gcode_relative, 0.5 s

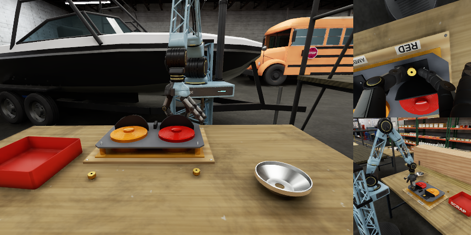R 460 -174 73, 1 -1 -100, 43 90 0, 28, tips 0 -27 176, 30 125 157, 0 25 178, -30 125 157. Base. Camera 1264 -262 341, -95 10 -31, 11 99 -1

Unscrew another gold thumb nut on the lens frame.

G91 G1 X0.1 Y0.0 Z-1.2 A0.2 B-0.2 C2.0 S18.1
M100 (thumb) 0.0 6.6 -0.1
M100 (middle) 0.0 -3.9 0.0
